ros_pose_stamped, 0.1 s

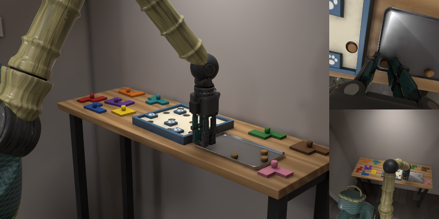R 629 -418 30, 0 0 -100, -20 -98 0, 32. Base. Camera -530 -1276 597, 71 63 -31, 66 -75 -1
pose: {position: {x: 0.6288, y: -0.4178, z: 0.0302}, orientation: {x: 0.995, y: -0.103, z: 0.002, w: 0.002}}
gripper: {position: 0.0317}
base: {forward: 0.0000, left: 0.0000, turn_left: 0.000}

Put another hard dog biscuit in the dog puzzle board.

pose: {position: {x: 0.6281, y: -0.4176, z: 0.0269}, orientation: {x: 0.995, y: -0.103, z: 0.002, w: 0.001}}
gripper: {position: 0.0218}
base: {forward: -0.0001, left: 0.0000, turn_left: 0.000}
